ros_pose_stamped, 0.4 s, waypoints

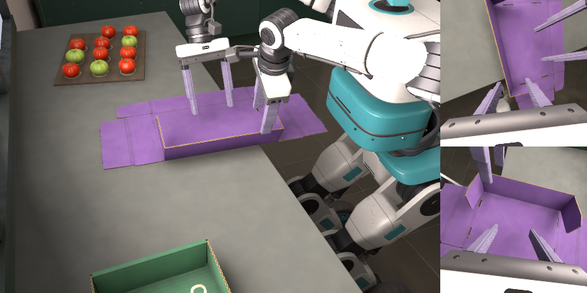R 485 -59 56, -6 41 -91, 99 13 -1, 88. L 396 75 100, -2 -28 -96, -5 -96 28, 66. Base. Camera 689 837 673, -19 -75 -63, -97 24 0
right_pose: {position: {x: 0.4852, y: -0.0589, z: 0.0560}, orientation: {x: -0.646, y: -0.734, z: -0.136, w: 0.160}}
right_gripper: {position: 0.0879}
left_pose: {position: {x: 0.3960, y: 0.0750, z: 0.1002}, orientation: {x: 0.989, y: -0.027, z: -0.009, w: 0.143}}
left_gripper: {position: 0.0661}
base: {forward: 0.0000, left: 0.0000, turn_left: 0.000}

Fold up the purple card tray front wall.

right_pose: {position: {x: 0.4580, y: -0.1104, z: 0.0632}, orientation: {x: -0.773, y: -0.580, z: -0.099, w: 0.238}}
right_gripper: {position: 0.0313}
left_pose: {position: {x: 0.4302, y: 0.0385, z: 0.1022}, orientation: {x: 0.946, y: -0.289, z: 0.046, w: 0.138}}
left_gripper: {position: 0.1016}
base: {forward: 0.0000, left: 0.0002, turn_left: 0.001}
